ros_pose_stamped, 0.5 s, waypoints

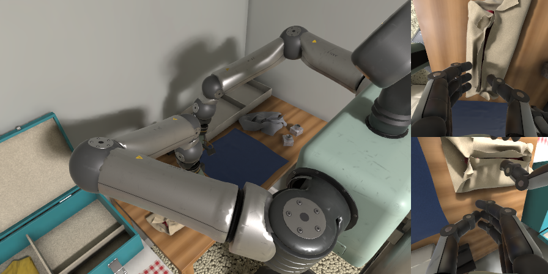R 547 69 79, 0 40 -92, 1 92 40, 0, tips 0 -6 144, 23 2 146, 0 8 147, -23 2 146. L 444 140 64, 1 0 -100, 100 -1 1, 27, tips 0 22 144, 23 -22 146, 0 -22 146, -23 -22 146. Base. Camera -5 495 886, 53 -50 -69, -70 -71 -3
right_pose: {position: {x: 0.5465, y: 0.0695, z: 0.0787}, orientation: {x: 0.007, y: 0.979, z: 0.205, w: 0.001}}
right_gripper: {position: 0.0000}
right_thumb: {thumb_x: 0.0000, thumb_y: -0.0061, thumb_z: 0.1443}
right_index: {index_x: 0.0230, index_y: 0.0020, index_z: 0.1459}
right_middle: {middle_x: 0.0000, middle_y: 0.0084, middle_z: 0.1471}
right_ring: {ring_x: -0.0230, ring_y: 0.0018, ring_z: 0.1458}
left_pose: {position: {x: 0.4437, y: 0.1399, z: 0.0643}, orientation: {x: 0.710, y: 0.704, z: 0.004, w: 0.004}}
left_gripper: {position: 0.0270}
left_thumb: {thumb_x: 0.0000, thumb_y: 0.0223, thumb_z: 0.1445}
left_index: {index_x: 0.0230, index_y: -0.0221, index_z: 0.1464}
left_middle: {middle_x: 0.0000, middle_y: -0.0224, middle_z: 0.1463}
left_ring: {ring_x: -0.0230, ring_y: -0.0224, ring_z: 0.1463}
base: {forward: 0.0000, left: 0.0000, turn_left: 0.000}

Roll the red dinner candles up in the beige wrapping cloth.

right_pose: {position: {x: 0.5466, y: 0.0697, z: 0.0787}, orientation: {x: 0.007, y: 0.979, z: 0.205, w: 0.001}}
right_thumb: {thumb_x: 0.0000, thumb_y: -0.0045, thumb_z: 0.1436}
right_index: {index_x: 0.0230, index_y: 0.0015, index_z: 0.1460}
right_middle: {middle_x: 0.0000, middle_y: 0.0048, middle_z: 0.1457}
right_ring: {ring_x: -0.0230, ring_y: 0.0014, ring_z: 0.1459}
left_pose: {position: {x: 0.4449, y: 0.1357, z: 0.0504}, orientation: {x: 0.710, y: 0.704, z: -0.007, w: -0.008}}
left_gripper: {position: 0.0222}
left_thumb: {thumb_x: 0.0000, thumb_y: 0.0188, thumb_z: 0.1443}
left_index: {index_x: 0.0230, index_y: -0.0191, index_z: 0.1464}
left_middle: {middle_x: 0.0000, middle_y: -0.0197, middle_z: 0.1463}
left_ring: {ring_x: -0.0230, ring_y: -0.0197, ring_z: 0.1463}
base: {forward: 0.0001, left: 0.0000, turn_left: 0.000}
